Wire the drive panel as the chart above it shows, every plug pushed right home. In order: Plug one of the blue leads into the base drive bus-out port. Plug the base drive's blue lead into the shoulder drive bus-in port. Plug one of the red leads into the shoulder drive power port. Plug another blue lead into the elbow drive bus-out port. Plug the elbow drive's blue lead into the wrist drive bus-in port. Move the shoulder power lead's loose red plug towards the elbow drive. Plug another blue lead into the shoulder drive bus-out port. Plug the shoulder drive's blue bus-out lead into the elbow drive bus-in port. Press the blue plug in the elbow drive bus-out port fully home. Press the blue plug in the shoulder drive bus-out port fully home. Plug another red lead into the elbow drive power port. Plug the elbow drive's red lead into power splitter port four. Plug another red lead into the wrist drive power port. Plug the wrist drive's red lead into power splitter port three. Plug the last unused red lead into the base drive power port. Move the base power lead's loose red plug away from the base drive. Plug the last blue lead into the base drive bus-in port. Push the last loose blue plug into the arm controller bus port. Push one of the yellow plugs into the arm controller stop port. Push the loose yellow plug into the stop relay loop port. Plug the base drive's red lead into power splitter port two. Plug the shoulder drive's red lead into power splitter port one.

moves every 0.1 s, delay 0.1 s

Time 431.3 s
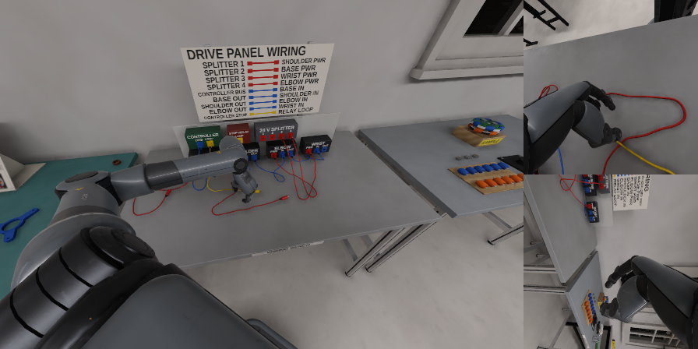C544 R646580279569563536468482593017t516523623i526569625m506544575r487540567e604570154 L479639363467589533425455548021t516476623i526422625m506456575r487460567e407577309 E530544

L522473511i499508500
L521479510
L517484508i500502500
L511488506
L505494503
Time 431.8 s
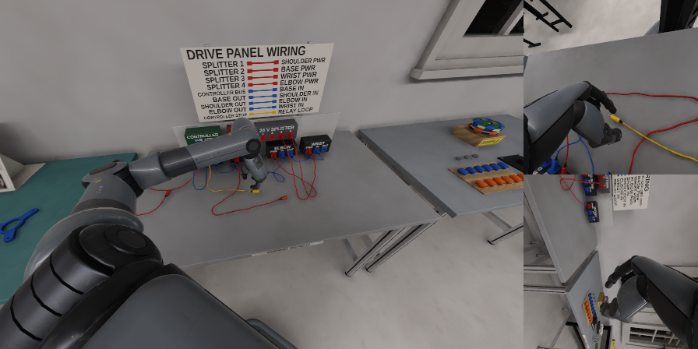C544 R646580279569563536468482593017t516523623i526569625m506544575r487540567e604570154 L490627368467589532425455549017t516477623i526431625m506456575r487460567e415577316 E530544

hold
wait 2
Lt500502501i500497501
Lt500511502i501487502
Lt500523501i502475501
Lt501530498i503470498
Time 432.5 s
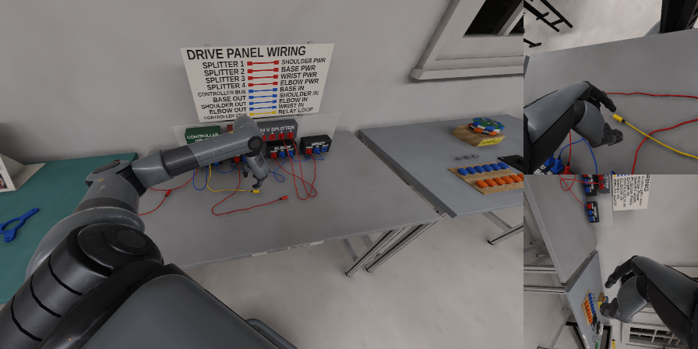C544 R646580279569563536468482593017t516523623i526569625m506544575r487540567e604570154 L490626368467589533425455548028t516483625i526422627m506456575r487460567e417577318 E530544

Lt501525496i502478496
hold
hold
Lt500502500
hold
hold
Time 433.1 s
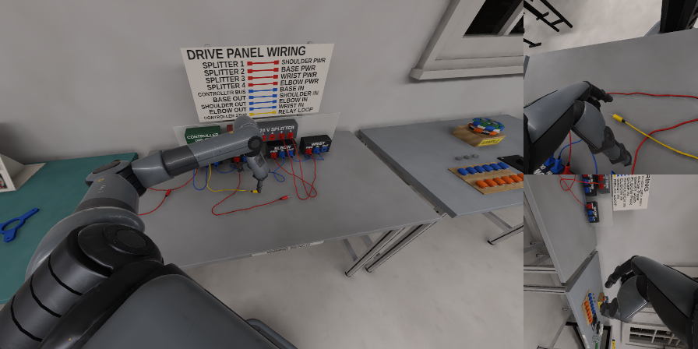C544 R646580279569563536468482593017t516523623i526569625m506544575r487540567e604570154 L490626368467589533425455548069t517513622i529399625m506456575r487460567e417577317 E530544

hold
L504506502498512492500t500496501i500502500
L507512505496524484500t499491502i499508500
L506514506493529481500t500489501i499509499
L506512507491530482500t500488499i499507498
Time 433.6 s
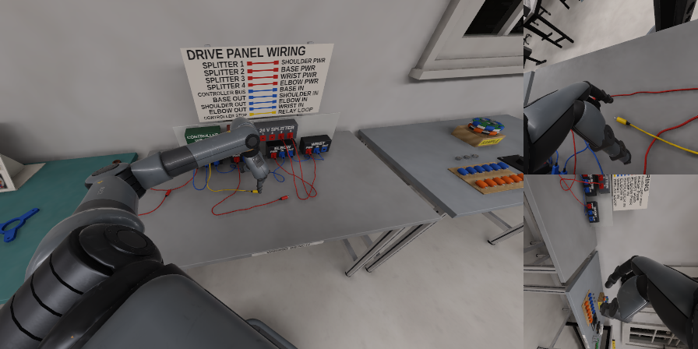C544 R646580279569563536468482593017t516523623i526569625m506544575r487540567e604570154 L492629369484593534430465562063t517508623i528403626m506456575r487460566e416579317 E530544

L506513508488530485500t500489494i499507493
L506514508485529488500t500488488i499511486
L506517507485527491500t500488486i499511486
L506518506486523493500t500489490i499510491
L503512503492514496500t500490495i499510497
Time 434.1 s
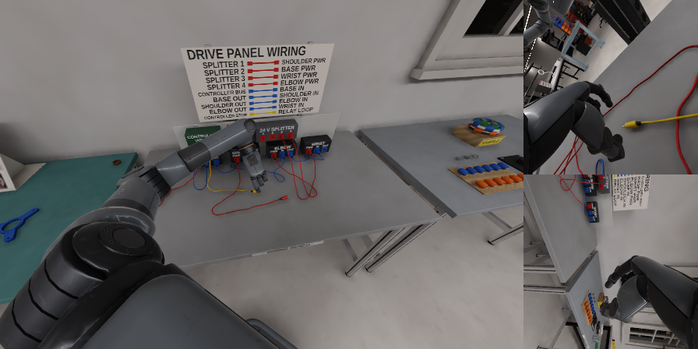C544 R646580279569563536468482593017t516523623i526569625m506544575r487540567e604570154 L497636372523597508468499595033t517488612i527422612m506456575r487460566e430584322 E530544

Lt500498499i500501499
Lt501496499i500504499m500500498r500500499
L499499500500500501500t500497500i500503500m500499500r500500501
Lm500500501
Lt500501500i500501500m500500501r500500501
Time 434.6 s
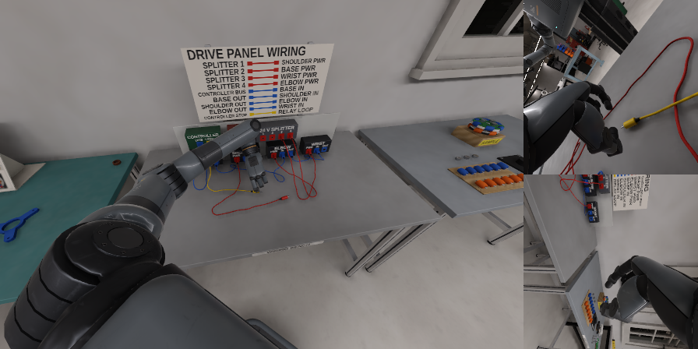C544 R646580279569563536468482593017t516523623i526569625m506544575r487540567e605570154 L498639372526596498480507598019t518478608i526430609m506456574r487460566e438585325 E530544

Lt500497499i500504499m500500499r500500498
Lt500499500i500499500m500500499r500500499
L497505499499499500500t500496500i500502500
L493515500498499500500t500499500
L492522501497499500500t500497499i499505499m500500499r500500499
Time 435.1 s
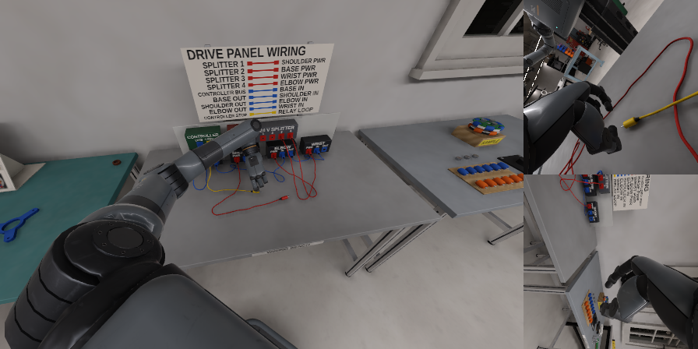C544 R646580279569563536468482593017t516523623i526569625m506544575r487540567e604570154 L498640372526597497480508598016t517476608i526432609m506456574r487460566e438585325 E530544

L493524501497499500500t500501500i500501500m500500501r500500501
L496521501498500500500t500497499i500503499m500500499r500500499
L498517500499500500500t500499501i500498501m500500501r500500501
L500510500
L500505500i500498501
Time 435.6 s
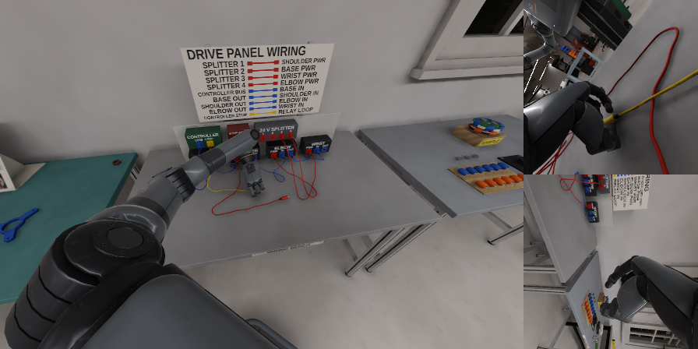C544 R646580279569563536468482593017t516523623i526569625m506544575r487540567e604570154 L495651372526596493479512597011t518473607i526436608m506456574r487460566e442588324 E530544

hold
hold
Lt500499501i500502500
Li500503499m500500499r500500499
L501503499t501497500i500504498m500500497r500500497
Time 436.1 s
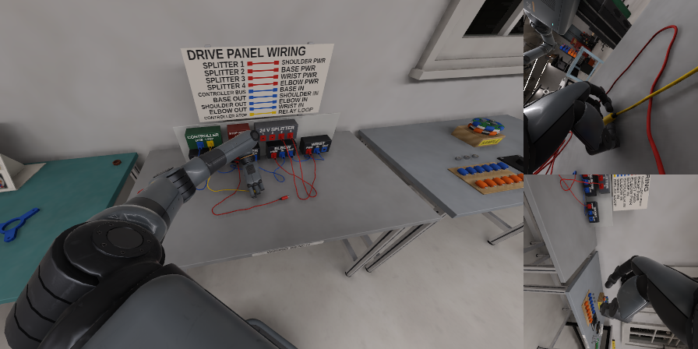C544 R646580279569563536468482593017t516523623i526569625m506544575r487540567e604570154 L495651373526596494479512597010t517472606i526435609m506456575r487460567e443588325 E530544

Lt501495500i500505498
Lm500500497r500500497
Lm500500497r500500497
L500502499t501498500i500502500m500500497r500500497
Lm500500497r500500497
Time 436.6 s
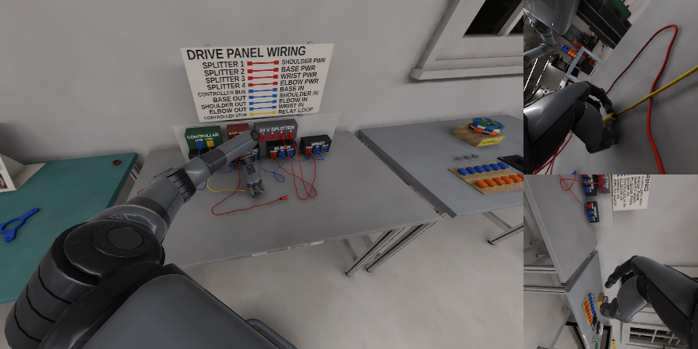C544 R646580279569563536468482593017t516523623i526569625m506544575r487540567e604570154 L495652373526596494479512597003t517467606i525440607m506456571r487460563e443588325 E530544

Lt501497500i500503499m500500497r500500497
Li500503499m500500497
Li500503499m500500497r500499498
Lt501497500i500503499m500500497
Lm500499498r500499499
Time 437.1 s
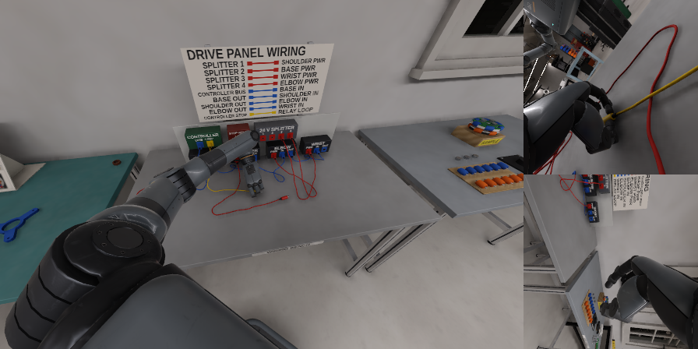C544 R646580279569563536468482593017t516523623i526569625m506544575r487540567e604570154 L495652373526596494479512597002t517466606i525441607m506456566r487460558e443588325 E530544

Lt501496500i500504499r500499499
L500500499r500499499
L500497499500499500500t501496499r500499499
L499491498500491500500t501495499i500505498
L497485497500482500500t501497499i500503499
L492487495500474500500r500500501
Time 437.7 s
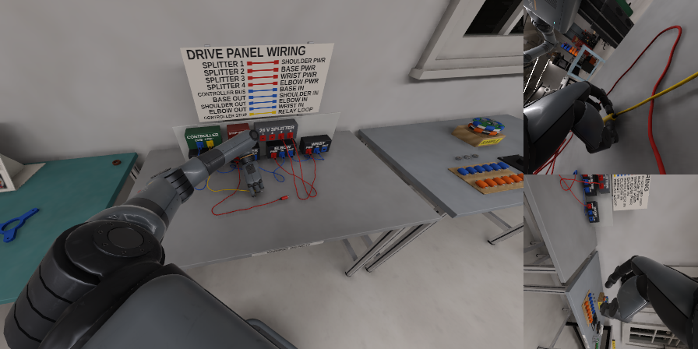C544 R646581279569563536468482593017t516523623i526569625m506544575r487540567e604570154 L495650372526596495474512596002t517466607i525441608m506455564r486458557e439588323 E530544

L490492493499470499500e454500478
L490497492499468499500t501496499i500504498
L491501493500467499500i500505498r500500499
L494506494500467499500t501495498i500505497
L497508497500468499500
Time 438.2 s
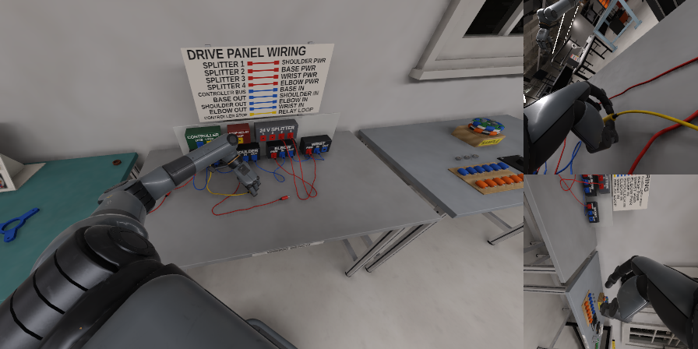C544 R646580279569563536468482593017t516523623i526569625m506544575r487540567e604570154 L490647370524597509428512568002t517466607i525441608m506455564r487458557e417589311 E530544

L500508502500468499500t501494498i500506497
L502508506500467499500
L503507510500467500500
L504505513501469500500
L504503515501478499500e497499497
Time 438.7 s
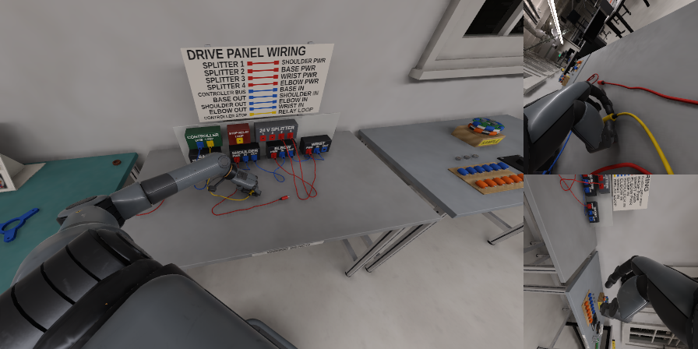C544 R646580279569563536468482593017t516523623i526569625m506544575r487540567e604570154 L490652372515597521402512515001t517465607i525441608m506455564r486458556e406589300 E530544

L504502514501488499500
L502502510t501496499i499505498r500499500
Lt501495498
Li499506497
L499502500500500500500
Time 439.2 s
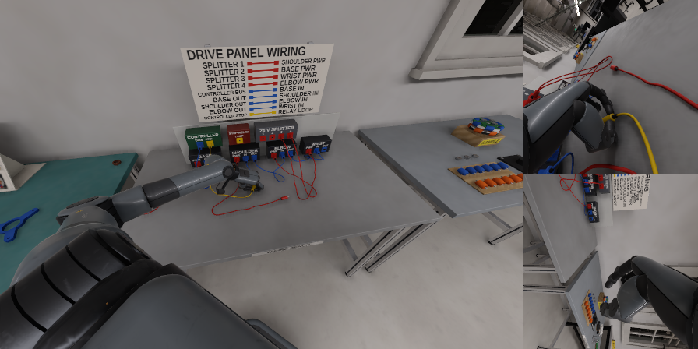C544 R646580279569563536468482593017t516523623i526569625m506544575r487540567e604570154 L491652377510596525401512493000t517465607i525442609m506455564r486457556e406589300 E530544

hold
L499502500502500500500
L499504499512500499500
L499505499523500498500
L499504497528501498500
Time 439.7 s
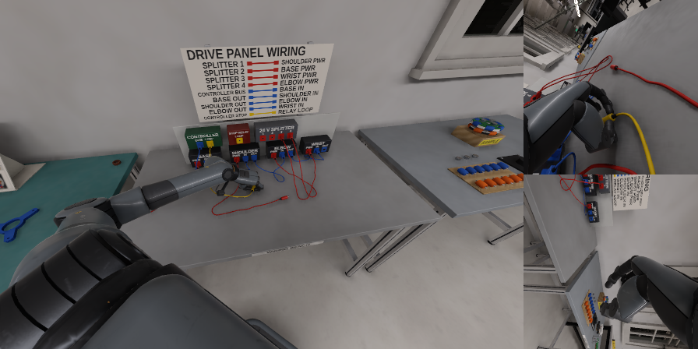C544 R646581279569563536468482593017t516523623i526569625m506544575r487540567e604570154 L491652378511594532401514494000t516465606i525442608m506455564r486457556e404589298 E530544

L498504497529501498500t502497499i500504498
L498505498529501498500t501499500i500501500
L498505499528501498500t500501500i500499500
L498505500518500499500t500501500
Lt501499500i500499501m500501511r500503510
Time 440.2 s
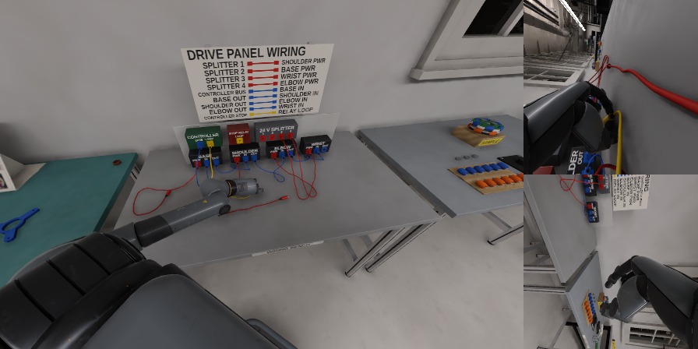C544 R646580279569563536468482593017t516523623i526569625m506544575r487540567e604570154 L491651378516566573402519504003t516467607i525441607m506455564r486457556e403602280 E530544

L499504501t502496499i500502500m500501510r500503509
Lt502494498i500504499m500500504r500501504
Lm500500497r500500497
Lt501495499r500500497
Lm500500497r500500497
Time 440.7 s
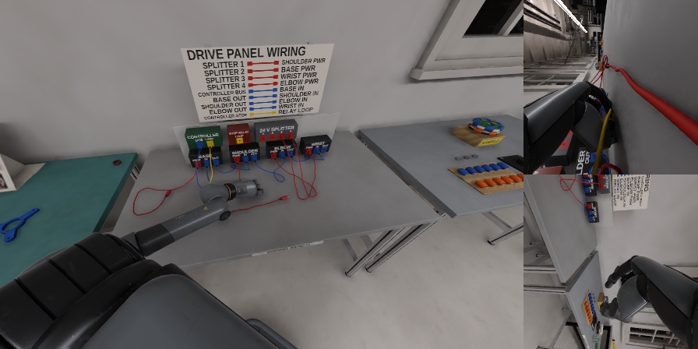C544 R646580279569563536468482593017t516523623i526569625m506544575r487540567e604570154 L491651378516561577402519505001t517466607i525441607m506456571r487459563e404604277 E530544

Lm500500497r500500497
Lm500500497
Lm500500497r500499498
Lt501494498i499506499
L499501501t502490495i499510496m500499499r500498499
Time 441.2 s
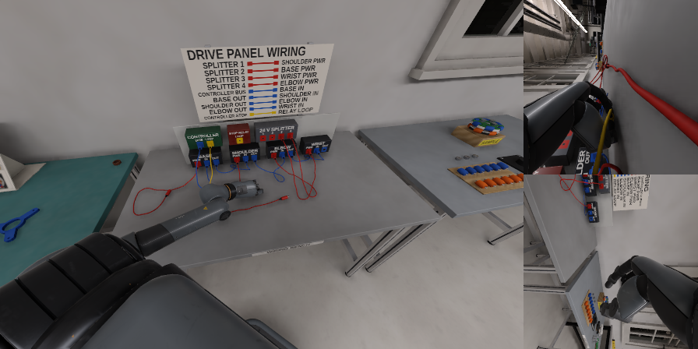C544 R646580279569563536468482593017t516523623i526569625m506544575r487540567e604570155 L491651378516561577402519505001t517466607i525441607m506456566r487459558e404604277 E530544

L499497501t502486493i499513493m500499499
L499486502r500499499
L499473503501499500500t503490496i499510495m500500499
L497461507501494499500t503495498i499506497m500500499r500500499
L493455512501490499500e513518489
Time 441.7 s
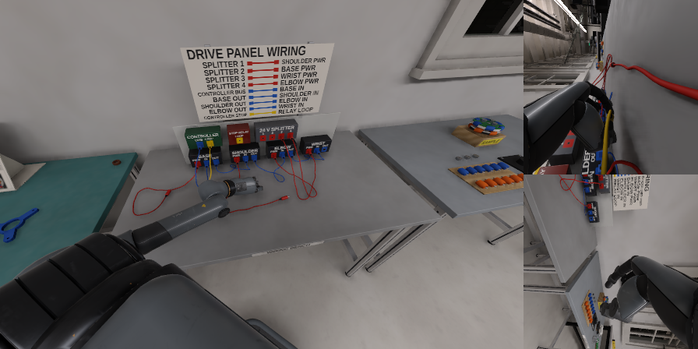C544 R646580279569563536468482593017t516523623i526569625m506544575r487540567e604570154 L491645378515561577402519504000t515465607i525441608m506455564r486457557e403603277 E530544

L488456521501486499500t503494497i500507496e520522493
L484461529501484498500t503492497i500508496
L482466536501483498500t502490496i499510495
L481470538502484498500t503489495i499511494
L483476537502488498500t503487494i499512492
